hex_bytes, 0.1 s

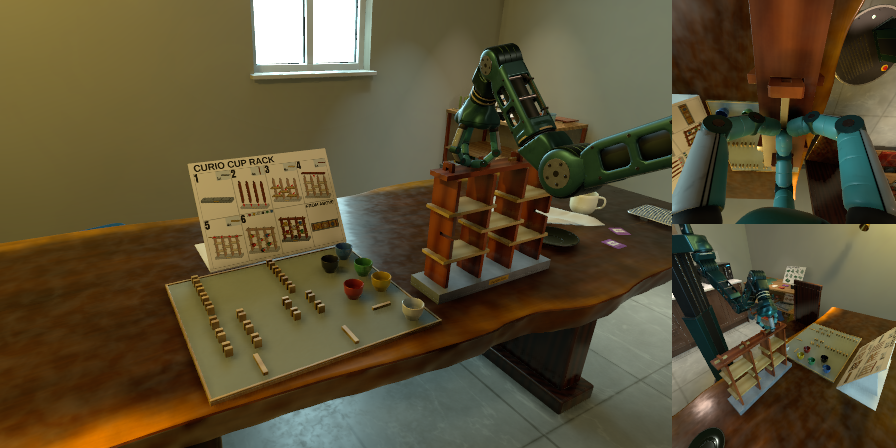R 311 287 1019, -7 100 -4, 2 -3 -100, 4, tips 0 -13 138, 11 6 137, -5 3 135. Base. Camera 605, 1 39 92, 100 -2 0

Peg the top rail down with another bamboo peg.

800800800800800800FFF800800800800800800800800800800800800
